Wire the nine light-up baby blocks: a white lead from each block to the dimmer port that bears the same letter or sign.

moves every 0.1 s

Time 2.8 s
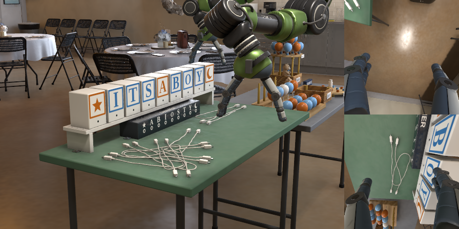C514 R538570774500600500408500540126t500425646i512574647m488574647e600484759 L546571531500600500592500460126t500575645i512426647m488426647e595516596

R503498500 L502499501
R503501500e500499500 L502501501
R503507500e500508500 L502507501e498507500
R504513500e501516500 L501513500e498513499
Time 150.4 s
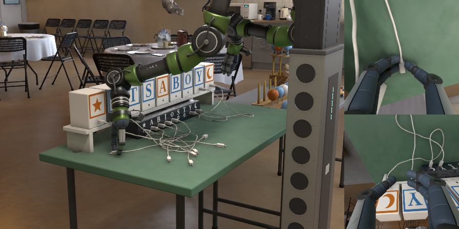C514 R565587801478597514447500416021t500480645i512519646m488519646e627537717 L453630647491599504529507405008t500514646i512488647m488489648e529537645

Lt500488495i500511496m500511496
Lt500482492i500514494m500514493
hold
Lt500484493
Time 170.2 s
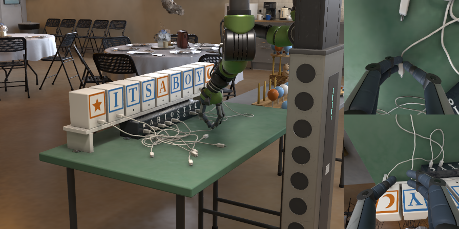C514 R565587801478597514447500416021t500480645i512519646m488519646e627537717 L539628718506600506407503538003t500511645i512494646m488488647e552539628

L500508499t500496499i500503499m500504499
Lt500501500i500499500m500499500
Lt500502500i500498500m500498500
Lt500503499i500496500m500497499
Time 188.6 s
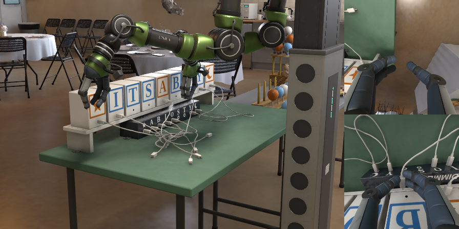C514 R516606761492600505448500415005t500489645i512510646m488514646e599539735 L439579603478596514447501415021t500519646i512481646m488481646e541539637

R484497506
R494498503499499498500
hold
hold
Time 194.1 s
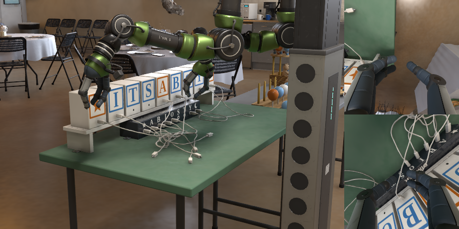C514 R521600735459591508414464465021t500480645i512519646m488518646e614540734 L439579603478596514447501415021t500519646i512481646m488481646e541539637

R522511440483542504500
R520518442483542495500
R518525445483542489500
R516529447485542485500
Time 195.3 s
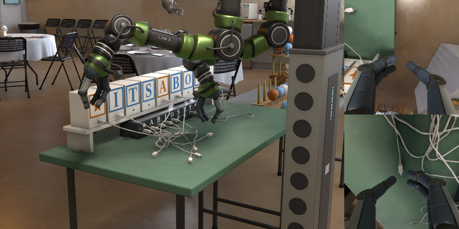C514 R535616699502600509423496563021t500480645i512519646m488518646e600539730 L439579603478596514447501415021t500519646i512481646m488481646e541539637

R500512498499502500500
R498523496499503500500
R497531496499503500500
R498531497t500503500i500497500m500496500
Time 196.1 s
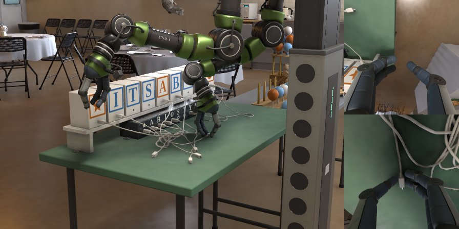C514 R534630697503600508425497566013t500484645i512515646m488514646e594538728 L439579603478596514447501415021t500519646i512481646m488481646e541539637

Rt500504500i500496500m500495500
Rt500499500i500496500m500501500
Ri500496500
Ri500496500m500501499
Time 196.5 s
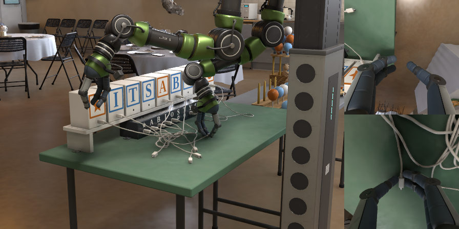C514 R534630697503600507425497566010t500485645i512511646m488513647e594538728 L439579603478596515447501415021t500519646i512481646m488481646e541539637

Ri500496501
R502500500i500496500
R502490500t500499500i500495500
R502478500t500503499i500498499m500498499
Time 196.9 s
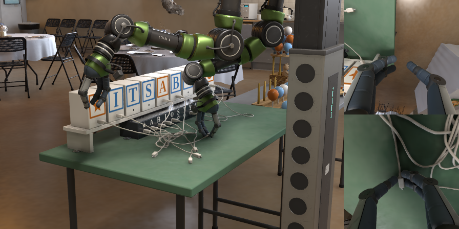C514 R534630697503600508425497566010t500483645i512507647m488513646e594539728 L439579603478596514447501415021t500519646i512481646m488481646e541539637

R501464500t500509497i500495497m500493498
R501459500t500515494i500492495m500489496
R502470501t500515494i500490495m500489496
R502484501i500489495m500489496
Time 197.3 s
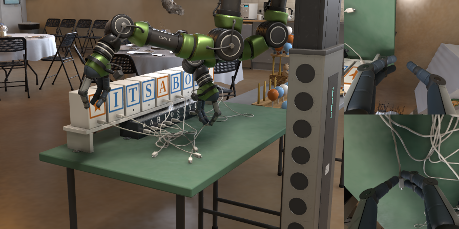C514 R534618697503600507425497566006t500486644i512507646m488512646e599539730 L439579603478596515447501415021t500519646i512481646m488481646e541539637

hold
hold
hold
R506501509501500501500
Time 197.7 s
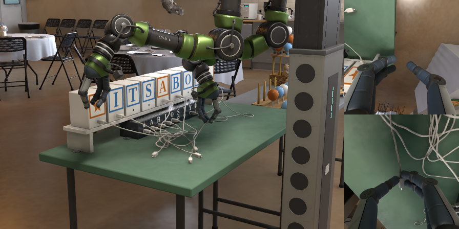C514 R534617697503600508425497566005t500487644i512506646m488512646e599539730 L439579603478596514447501415021t500519646i512481646m488481646e541539637

R511501520
R517502530502499501500
R519502535502499501500
R523504539503498501500
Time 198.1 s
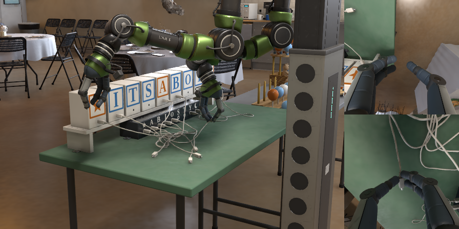C514 R538617706502600509425495566005t500487644i512506646m488512646e605540732 L439579603478596515447501415021t500519646i512481646m488481646e541539637

R524504542504498502500
R526503546504498502500
R526502549504498502500
R526502551505497501500
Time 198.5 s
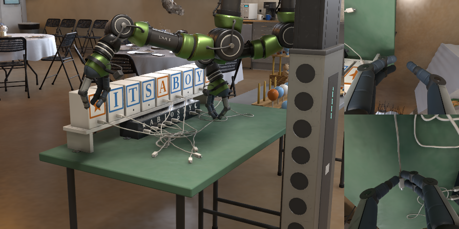C514 R546619722499599513423491564005t500487644i512506646m488512646e616540734 L439579603478596515447501415021t500519646i512481646m488481646e541539637

R525501551506496501500
R524500551508496501500
R523499550509495501500
R522498549509495501500
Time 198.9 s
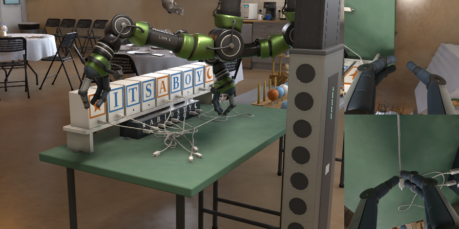C514 R553619740497598520421485559005t500487644i512506646m488512646e624539733 L439579603478596514447501415021t500519646i512481646m488481646e541539637

R521498547507495501500
R519498543505496501500
R517498539503496501500
R516498534501497502500
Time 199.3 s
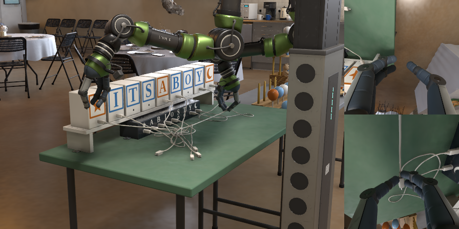C514 R558618756494597525418481553005t500487644i512506646m488512646e628538729 L439579603478596515447501415021t500519646i512481646m488481646e541539637

R514498529499498502500
R512499524498499501500
R509499520
R506499513
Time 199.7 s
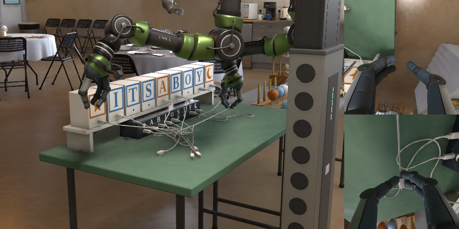C514 R562618765492597523417480552005t500487644i512506646m488512646e627538726 L439579603478596514447501415021t500519646i512481646m488481646e541539637

hold
hold
hold
hold
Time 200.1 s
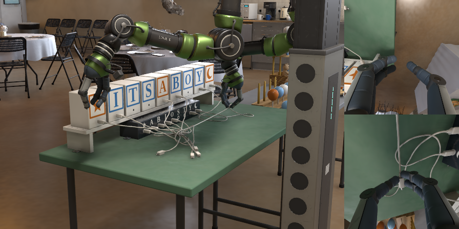C514 R563618767492597523417481552005t500487644i512506646m488512646e627538725 L439579603478596514447501415021t500519646i512481646m488481646e541539637

hold
hold
R500498510502493499500
R497496521503484497500
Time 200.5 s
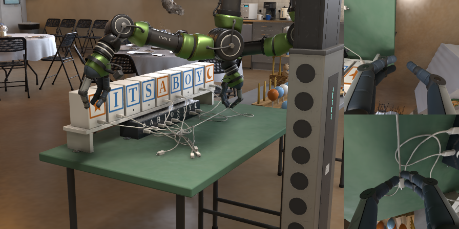C514 R563618767492597524416480550005t500487644i512506646m488512646e627538725 L439579603478596514447501415021t500519646i512481646m488481646e541539637

R490492530501471496500
R483489532497460494500
R477486527494453494500
R475486519492450494500
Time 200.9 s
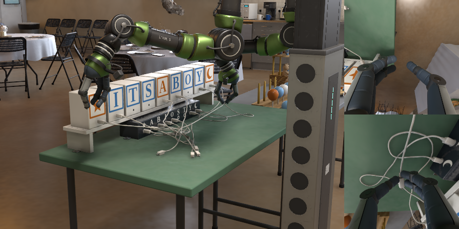C514 R556614777488598518402486511005t500487644i512506646m488512646e620540729 L439579603478596514447501415021t500519646i512481646m488481646e541539637

R474487511494448494500
R473487508497446494500
R469486507500445494500
R464486507501446493500
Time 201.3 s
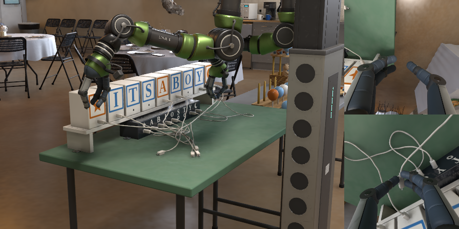C514 R546610780489599505413492451005t500487644i512506646m488512646e614540732 L439579603478596514447501415021t500519646i512481646m488481646e541539637

R458488508502453493500
R456490508502462493500
R461493507502476496500
R470495506501488498500
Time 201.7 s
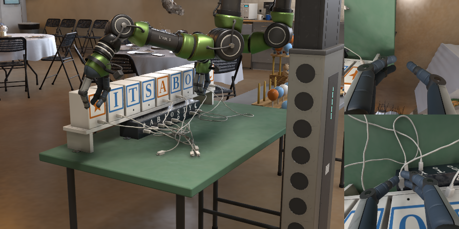C514 R531606782495600503446500416005t500487644i512506646m488512646e605540736 L439579603478597514447501415021t500519646i512481646m488481646e541539637

R483497503
hold
hold
hold
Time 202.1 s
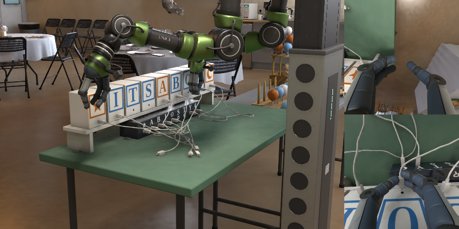C514 R527606783496600503449500414005t500487644i512506646m488512646e601540737 L439579603478596514447501415021t500519646i512481646m488481646e541539637

R501500501
hold
hold
hold
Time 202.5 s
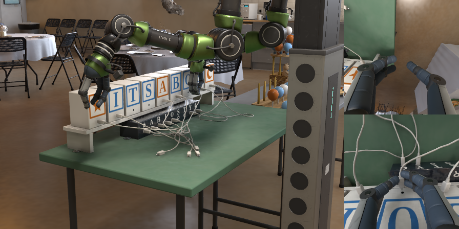C514 R527606783495600503449500414005t500487644i512506646m488512646e601540737 L439579603478596514447501415021t500519646i512481646m488481646e541539637

R499500501
R498500502
R496500503
R496499504
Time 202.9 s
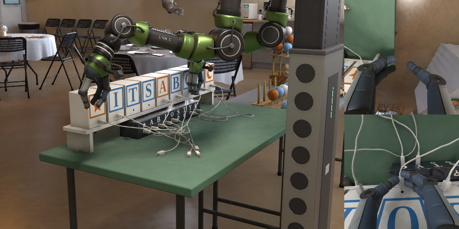C514 R526606784495600503449500414005t500487644i512506646m488512646e600539738 L439579603478596514447501415021t500519646i512481646m488481646e541539637

R495499504
R496499504
R496499504
R495499505
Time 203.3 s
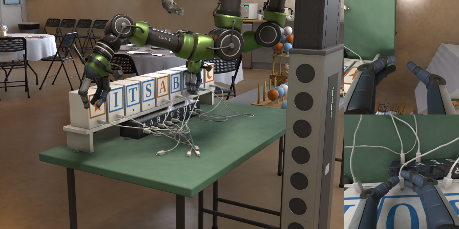C514 R524606785496600503449500414005t500487644i512506646m488512646e598539738 L439579603478596514447501415021t500519646i512481646m488481646e541539637

R494499505
R492499506
R492499507
R491498508
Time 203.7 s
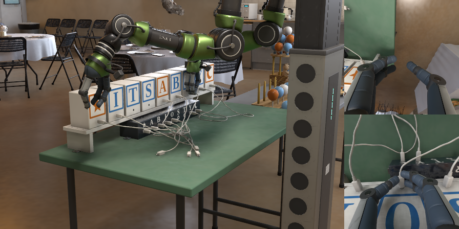C514 R523606785496600502449500414005t500487644i512506646m488512646e596539739 L439579602478596515447501415021t500519646i512481646m488481646e541539637

R489498508
R488498509
R489499509
R500500501500500501500
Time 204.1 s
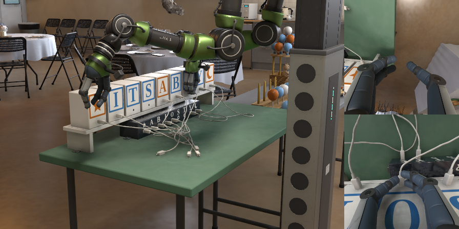C514 R522606786497600502449500414005t500487644i512507646m488512646e594538740 L439579602478596515447501415021t500519646i512481646m488481646e541539637

hold
hold
hold
hold
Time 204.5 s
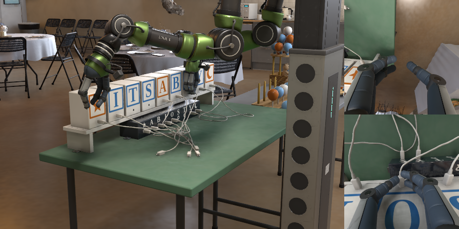C514 R522606786497600502449500414005t500487644i512506646m488512646e595539740 L439579603478596514447501415021t500519646i512481646m488481646e541539637

hold
R500499501501500502500
R501499500
hold
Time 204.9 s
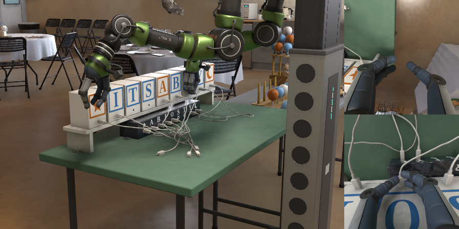C514 R522606786496600502449500414005t500487644i512506646m488512646e596539739 L439579603478596514447501415021t500519646i512481646m488481646e541539637

hold
hold
hold
hold
Rt500508497i500495497m500492497
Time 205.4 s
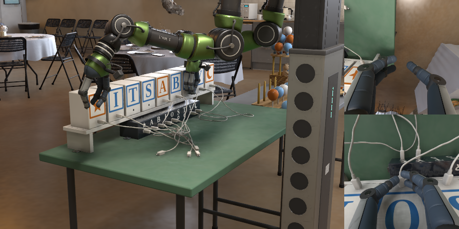C514 R522606786495600503449500414005t500487644i512506646m488512646e596539739 L439579603478596514447501415021t500519646i512481646m488481646e541539637

Rt500499500i500505500m500500499
Rt500494501i500511501m500506500
Rt500493502i500512501m500506500
Rt500493501i500511501m500506500
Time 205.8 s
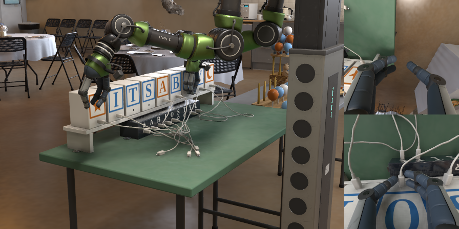C514 R522606786495600503449500414018t500482645i512516646m488517646e596539739 L439579603478596514447501415021t500519646i512481646m488481646e541539637

Rt500497500i500505500m500503500
Rt500499500i500501500m500501500
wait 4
R502498499
R505488492500499500500
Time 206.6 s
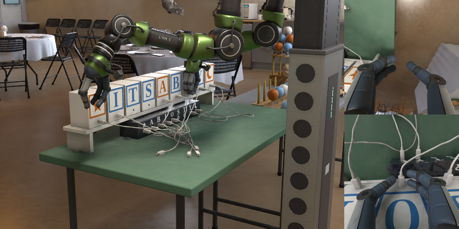C514 R522606786495600503449500414022t500480645i512519646m488519646e596539739 L439579603478596514447501415021t500519646i512481646m488481646e541539637

R509478482500496500500
R510480463500485501500
R509488446500473501500
R507497435500465501500
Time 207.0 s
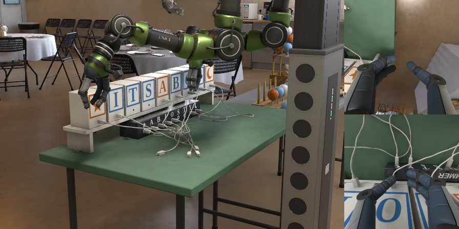C514 R525600775494600502463500407022t500480645i512519646m488519646e605540735 L439579603478597514447501415021t500519646i512481646m488481646e541539637

R506500432499462500500
R506501431499462500500
R506502431499462500500
R506502431499462501500
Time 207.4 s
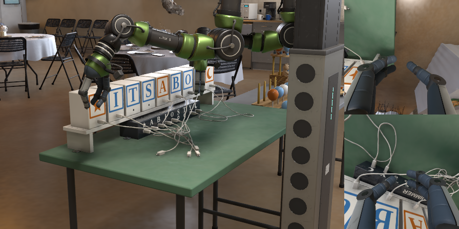C514 R528600751494600500507500400022t500480645i512519646m488519646e619540734 L439579603478596514447501415021t500519646i512481646m488481646e541539637

R506503431498461501500
R506505431498461501500
R506509431498461500500
R505512431498461500500
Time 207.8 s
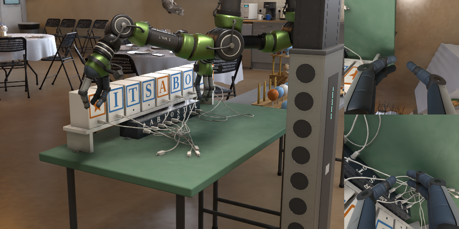C514 R530601727495600496552500414022t500480645i512519646m488519646e625539738 L439579603478596514447501415021t500519646i512481646m488481646e541539637

R505516431498461500500
R505517432498461500500
R505518432499462500500
R505518432498462500500
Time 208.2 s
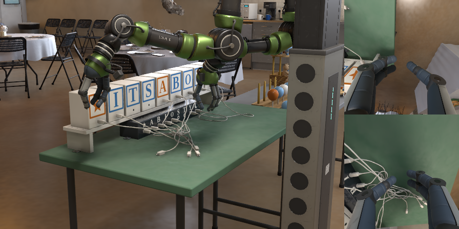C514 R533607703498600494585499447022t500480645i512519646m488519646e623539741 L439579603478597514447501415021t500519646i512481646m488481646e541539637

R505518432498462500500
R505518432498461499500
R505517434499462499500
R504515442499467499500
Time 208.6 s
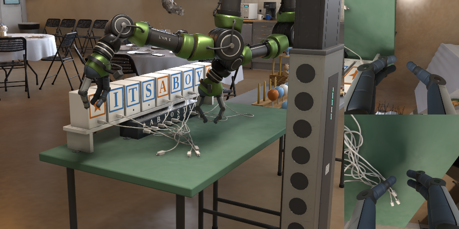C514 R535614680502600493599497490022t500480645i512519646m488519646e615540738 L439579603478597514447501415021t500519646i512481646m488481646e541539637

R503512453498474500500
R502507471498484500500
R502503486
hold
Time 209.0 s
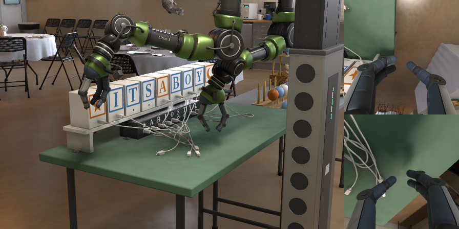C514 R536617668504600493599497514022t500480645i512519646m488519646e611540734 L439579603478596515447501415021t500519646i512481646m488481646e541539637

hold
hold
B500501500
B500508500
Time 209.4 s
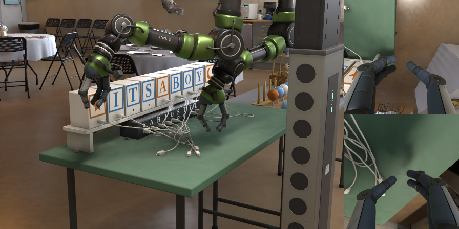C514 R536617668504600493599497514022t500480645i512519646m488519646e611540733 L439579603478596514447501415021t500519646i512481646m488481646e541539637

B500520500
B500533500
B500543500
B500548500
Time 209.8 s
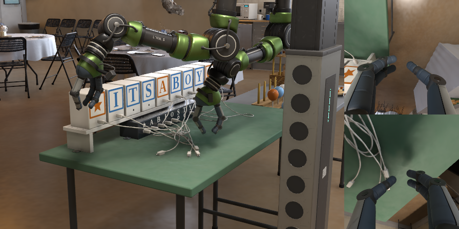C514 R530617658504600492599497514022t500480645i512519646m488519646e604540723 L433578593478596514447500415021t500519646i512481646m488481646e534539626

B500547500
B500540500
B500528500
B500514500
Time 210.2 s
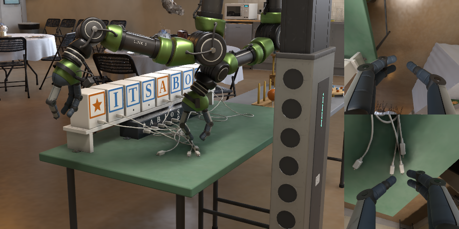C514 R519617641504600493599496514022t500480645i512519646m488519646e595540708 L422580575478596515447501415021t500519646i512481646m488481646e525539611

hold
R503499504
hold
hold
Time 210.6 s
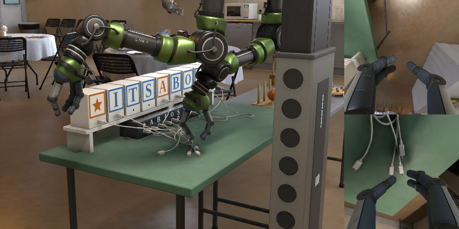C514 R520617643504600492599497514022t500480645i512519646m488519646e595540708 L423578578478596514447500415021t500519646i512481646m488481646e525539611

hold
hold
hold
hold
